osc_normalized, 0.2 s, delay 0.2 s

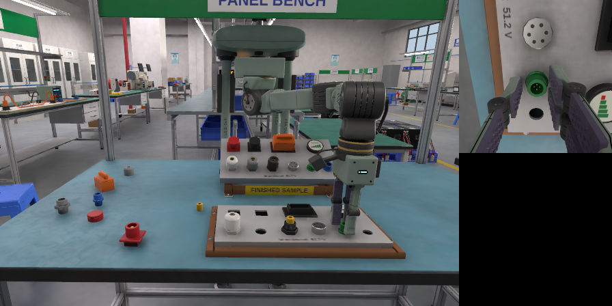R 894 118 50, 0 0 -100, -100 0 0, 29. Base. Camera 1428 -127 336, -97 1 -26, 0 100 1

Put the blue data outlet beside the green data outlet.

[-0.024, -0.077, 0.123, 0.000, 0.000, 0.000, 0.38, 0.000, 0.000, 0.000]
